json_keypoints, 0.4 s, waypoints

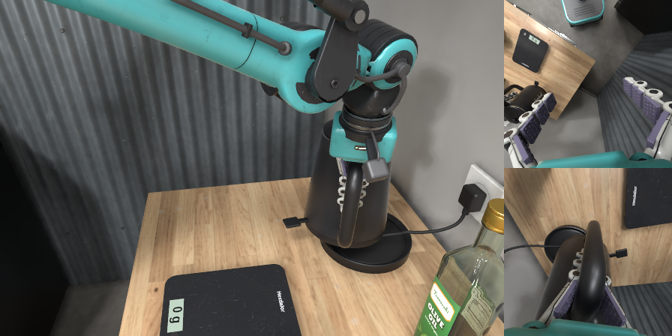R 706 -512 163, 14 8 -99, -40 92 2, 1. L 611 -58 476, 0 0 -100, 0 100 0, 116. Camera 250 -677 531, 65 53 -54, 61 -79 -3
{"right": {"points": [688.9, -522.3, 281.7, 710.4, -522.1, 163.2, 702.0, -502.5, 163.6]}, "left": {"points": [611.5, -58.6, 595.8, 611.1, 9.7, 476.0, 611.2, -126.3, 475.6]}}

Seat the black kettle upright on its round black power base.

{"right": {"points": [698.2, -542.3, 272.7, 721.6, -545.6, 154.6, 718.0, -525.9, 155.0]}, "left": {"points": [610.5, -57.7, 596.2, 610.4, 10.4, 476.2, 610.5, -125.6, 476.1]}}
